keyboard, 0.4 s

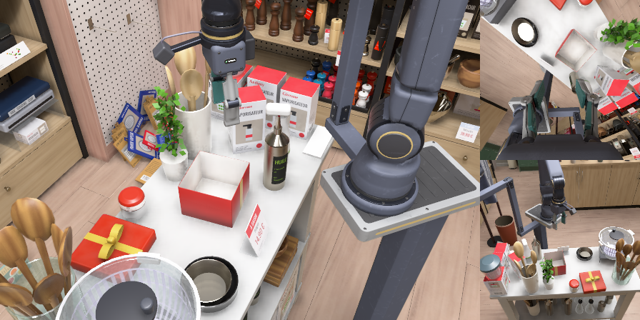R -25 453 614, 1 100 0, -33 0 94, 56. Camera 761, 0 69 73, 100 0 0

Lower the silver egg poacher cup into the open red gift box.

> a18 f82 s49 e1 x38
